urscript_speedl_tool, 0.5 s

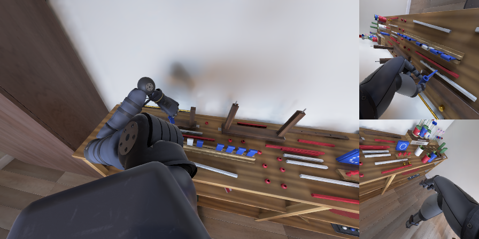R 501 310 -112, 0 100 0, 94 0 34, 96, tips 15 -12 123, 21 106 124, 4 106 125, -13 107 122, -28 104 102. L -47 462 480, 7 87 48, -84 -21 50, 4, tips 15 -32 124, 16 -57 126, 7 -44 66, -10 -42 58, -21 -40 53. Base. Head 70 46. Camera 1487, 0 72 70, 100 0 0

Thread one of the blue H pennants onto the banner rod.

speedl(in_tool([0.000, 0.000, 0.000, 0.00, 0.00, 0.00]), a=5) # right
rq_move(0) # right
set_thumb([0.000, 0.000, 0.000]) # right
set_index([0.000, 0.000, 0.000]) # right
set_middle([0.000, 0.000, 0.000]) # right
set_ring([0.000, 0.000, 0.000]) # right
set_little([0.000, 0.000, 0.000]) # right
speedl(in_tool([0.101, 0.267, 0.028, -0.47, 0.33, -0.83]), a=5) # left
rq_move(255) # left
set_thumb([0.000, 0.000, 0.000]) # left
set_index([0.000, 0.000, 0.000]) # left
set_middle([0.000, 0.000, 0.000]) # left
set_ring([0.000, 0.000, 0.000]) # left
set_little([0.000, 0.000, 0.000]) # left
set_base([0.000, 0.000, 0.000])
set_head([0.00, 0.00])
